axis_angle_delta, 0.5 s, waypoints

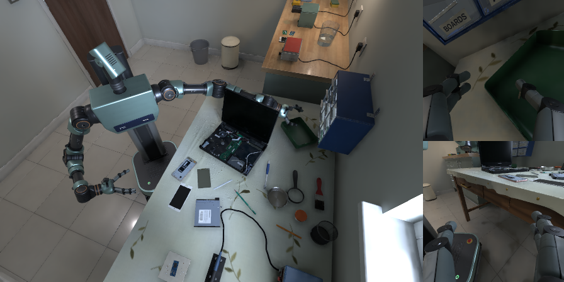R 368 -143 735, -4 96 -28, 100 6 5, 126, tips 0 -75 146, 12 74 147, -12 74 147. L 449 944 810, 47 75 -46, 59 -66 -47, 79, tips 0 48 146, 12 -48 146, -12 -48 147. Camera 1062 112 1804, -56 21 -80, 42 91 -5

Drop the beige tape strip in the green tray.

right position: 0.0 0.0 0.0; thumb: 0.0 0.0 0.0; middle: 0.0 0.0 0.0
left position: -0.6 0.6 -0.2; rotation: -0.38 -0.89 0.24 3.6; gripper: 12.6; thumb: 0.0 3.4 -0.3; index: 0.0 -2.6 0.0; middle: 0.0 -2.5 -0.1
